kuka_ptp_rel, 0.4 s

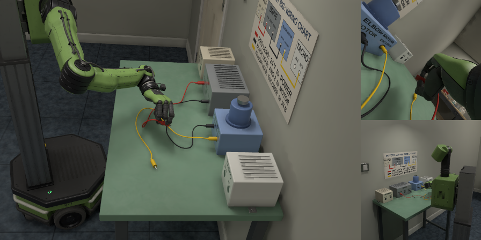R joints -24 80 116 -110 98, 335 -612 86, -14 -66 -73, 24 -74 63, 3, tips 19 33 106, 19 57 108, 7 45 62, -10 43 56. Torso joints 607. Base. Camera -51 -1515 857, 35 72 -60, 92 -38 9

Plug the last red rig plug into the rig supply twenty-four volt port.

PTP_REL {A1 0.08, A2 -0.06, A3 -0.07, A4 0.09, A5 -0.08}
GRIP(0.0)
SET_base({forward -30.6, left -1.9, turn_left 7.44})
